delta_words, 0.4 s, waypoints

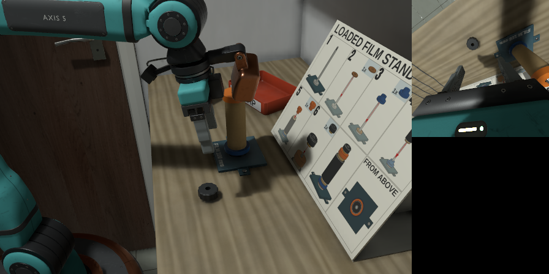R -25 393 644, 15 99 -1, 8 0 100, 76. Camera 1391, -4 53 85, 100 8 0

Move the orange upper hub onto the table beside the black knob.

R right 33 up 72 away 73 ccw 7 tipright 9
